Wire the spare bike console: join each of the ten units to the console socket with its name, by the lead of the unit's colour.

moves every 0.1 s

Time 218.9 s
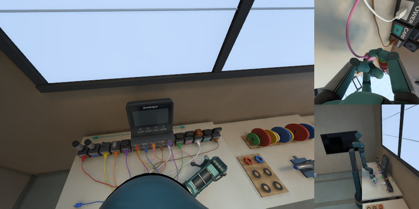C545 R587694300547575547554434552022t500529606i513508649m489507648e514649249 E492545

R478502503500482500500
R479503507500481500500
R480503511500481500500
R482504513500482500500
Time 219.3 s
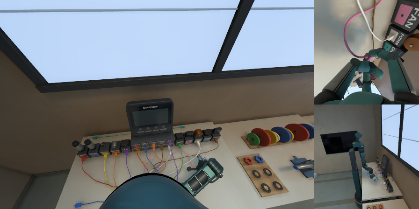C545 R577695304532575558537434565022t500530606i513508649m489507648e510650247 E492545

R484504515501482500500
R485504516501482500500
R485504518500482499500
R485505519500481499500
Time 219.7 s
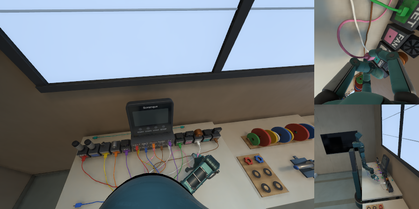C545 R570697311516574565517433572022t500530606i513508649m489507648e510650248 E492545

R487506519500481500500
R489506519500482500500
R492507521500482500500
R493508523500482500500
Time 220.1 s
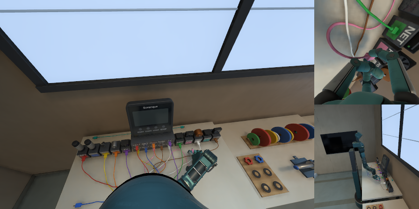C545 R565700320497574567497433574022t500529606i513508649m489507648e514648252 E492545

R495509525501486500500
R497510523500491500500
R498506514500495500500
R499502505
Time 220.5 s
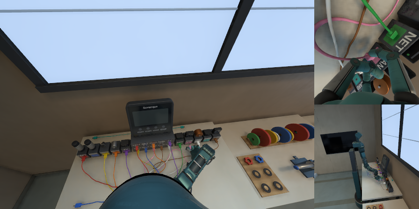C545 R563704327489574566488433573022t500530606i513508649m489507648e519646258 E492545

hold
R500499499
R500499500
R500500505501501501500
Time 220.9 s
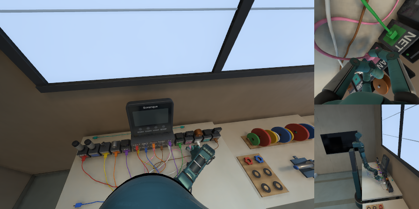C545 R564703328489574566488433573022t500529606i513508649m489507648e519646258 E492545

R500501510501501502500
R499501514
R499500515500500501500
R499500513500500504500
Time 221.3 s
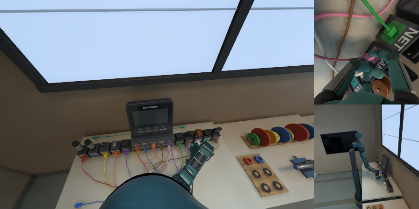C545 R563704333487573567490432573022t500530606i513507649m489507648e521645262 E492545

R498499513500500506500
R499498513500500501500
R499499512501500494500
R498499513502500491500t500500501
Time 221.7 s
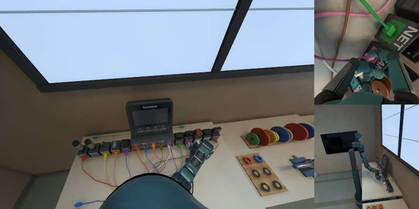C545 R563704335488574566490432573022t500530606i513507648m489507648e521644264 E492545

R498499513503500492500
R499500510501500498500
R499499510500500504500
R500499510500500508500t500500499
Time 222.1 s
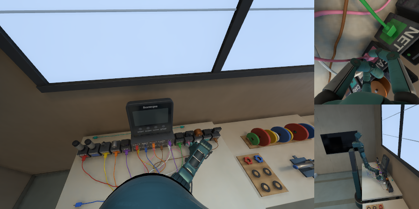C545 R563704336488574567490432573022t500529607i513507648m488507648e520644264 E492545

R500499510500499508500
R499499510501499501500
R499498511501500494500
R498498511502500491500
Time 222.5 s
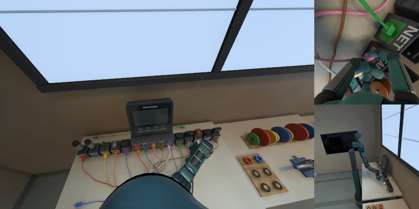C545 R563704335489574566490433573022t500530605i513507648m489507648e522644264 E492545

R498499510502500492500
R499499507501499498500
R500499504500499504500
R500499504500500504500
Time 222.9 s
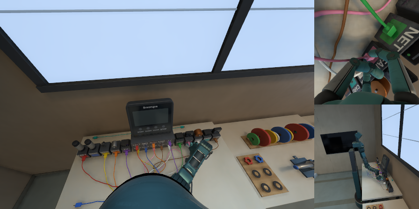C545 R563704335489574567489432573022t500529606i513507648m488507648e520645263 E492545

hold
hold
hold
Ri510506498m490506498
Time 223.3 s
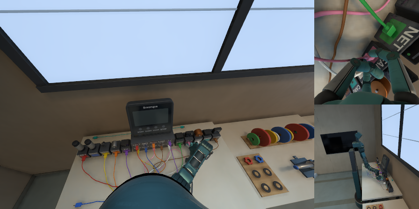C545 R563704335489573567490432573022t500530606i513507648m488507648e521644263 E492545

hold
R500499504t500500501i510506498m490506498
Ri511507500m487507500
Ri504502504m495503504
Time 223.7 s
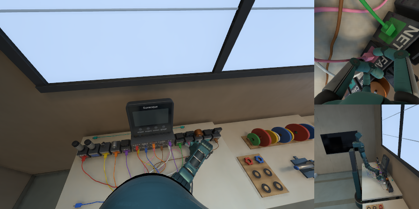C545 R563704335489573567490432573041t500530606i525514646m476514645e521644262 E492545

Ri499499505m501500505
Ri495497504m510494503
Ri496497503m510494502
Ri498499502m504498503
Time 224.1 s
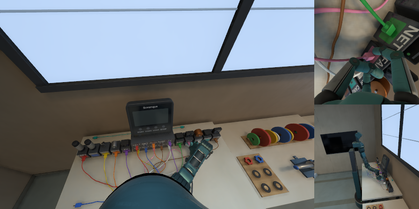C545 R563704335489573567490432573033t500530606i522512651m483510650e521644263 E492545

Rm497502502
Ri501501501m495503501
Ri503502501
R500498498i504502501
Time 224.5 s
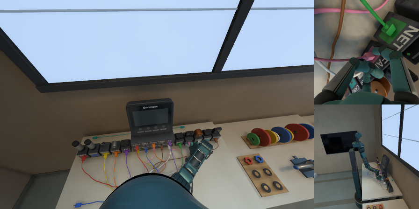C545 R563704335489573567490432572036t500530607i522513652m479512652e521644263 E492545

R502491483i504503501m497502501
R504483467i502501500m498501500
R503476457i499499499m499500500
R498474456
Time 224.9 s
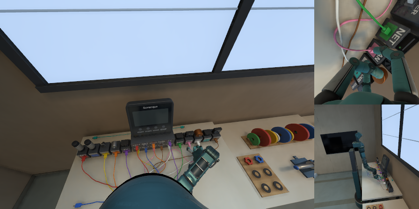C545 R564695321489573567490432572039t500530606i524514652m477513652e518647255 E492545

R481476465i498499500
R463480478
R451484489501499500500
R446488496502499499500
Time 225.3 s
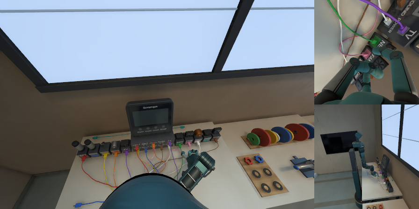C545 R548687312489573568489431572038t500530607i522513653m477513652e506650246 E492545

R446490499503497498500
R447492500503495498500
R447493499503491498500
R447494499502487499500
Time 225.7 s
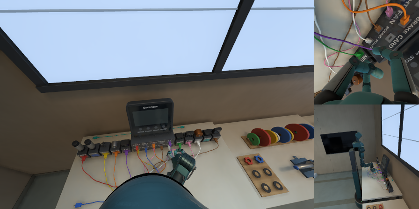C545 R525684312485571569480429568038t500530606i522513653m477513652e494651234 E492545

R448495498502485499500
R448496497501485499500
R447497496501485500500
R447498495500484501500
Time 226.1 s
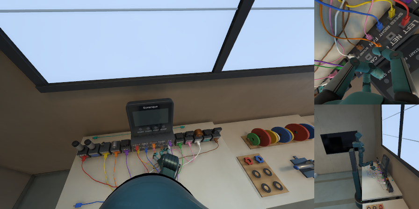C545 R502682310472570565464429561038t500530606i522513653m477513652e492650224 E492545

R448500493500484501500
R449502490499485500500
R449503488499485500500
R450504485498485500500
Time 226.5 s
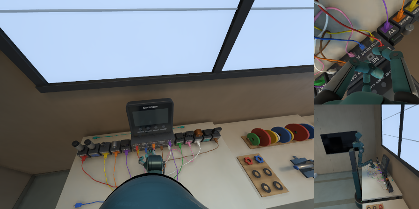C545 R479683305458571556451430552038t500530607i522513653m477513652e497649219 E492545

R451505482497485500500
R451506480497484500500
R452507479497484500500
R453508477497485499500
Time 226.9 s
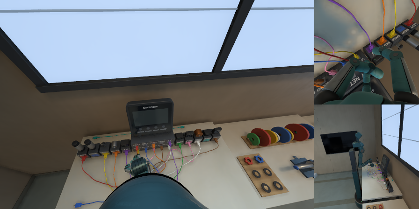C545 R458686296448574542439433543038t500530606i522513653m477513652e505649221 E492545

R454508475497485499500
R455508474497485499500
R455508473498485499500
R455508473498484499500
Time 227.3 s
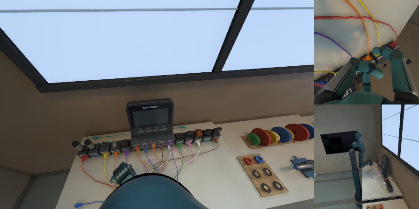C545 R438689283442576528430436530038t500530607i522513653m477513652e507650229 E492545

R455507473499484499500
R455507472499485499500
R456507470499485500500
R456506470499485500500
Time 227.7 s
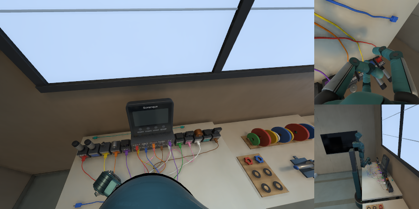C545 R419692270438578514424437514038t500530606i522513653m477513652e500651237 E492545

R457506470499485499500
R457506470499485499500
R458505470499485500500
R460505471499486500500
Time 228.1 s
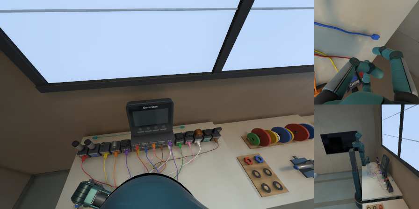C545 R400695257438578500422438498038t500530607i522513653m477513652e487651241 E492545

R466504475499489499500
R473503480499492500500
R485502489
R496500497500499500500
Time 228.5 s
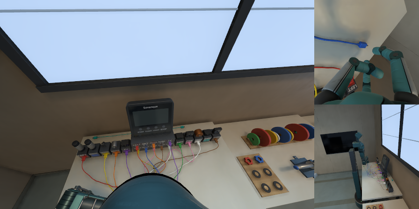C545 R391696250439579493422438491038t500530606i522513653m477513652e478649242 E492545

hold
hold
R500500500
hold
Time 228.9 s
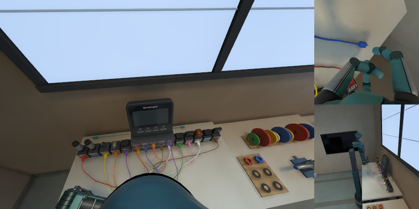C545 R391696250439579493422438491038t500530606i522513653m477513652e477649242 E492545

R498506500
R495517501500499500500
R494524501
R496524500500499500500
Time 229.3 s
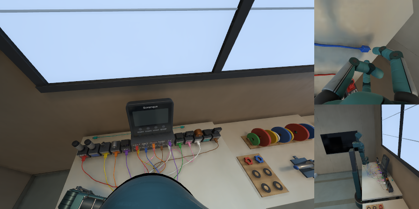C545 R389704250439579493422438490038t500530607i522513653m477513652e476648242 E492545

R498520500
R500515500
R500510500
hold
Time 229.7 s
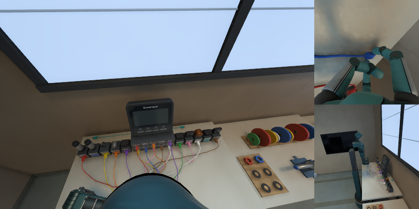C545 R388710250439579493422438490038t500530606i522513653m477513652e475648242 E492545

hold
hold
hold
Ri487493499m512493500
Ri479488488m521488488
